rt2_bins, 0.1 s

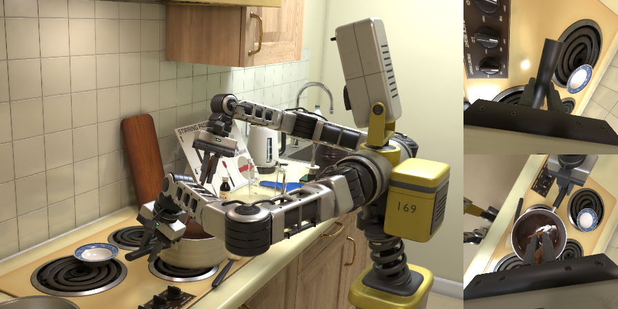R 445 191 241, -2 41 -91, 69 67 28, 9. L 465 402 93, 42 4 -91, 91 2 42, 23. Base. Camera -375 1341 673, 52 -81 -25, -83 -55 4

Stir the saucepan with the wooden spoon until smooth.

0 115 119 129 124 133 128 255 128 128 128 128 128 128 215 128 128 128
